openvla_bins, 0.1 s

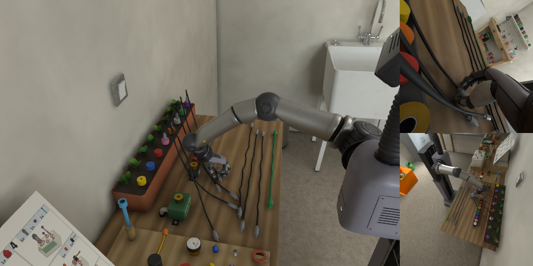R 74 163 1181, 8 88 48, 95 -21 23, 21, tips 12 22 104, 20 56 105, 5 56 105, -8 33 56. Base. Camera 808, -5 -83 -56

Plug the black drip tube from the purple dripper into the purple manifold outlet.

128 128 128 128 128 128 46 128 133 128 128 124 128 128 124 128 128 128 128 128 128 128
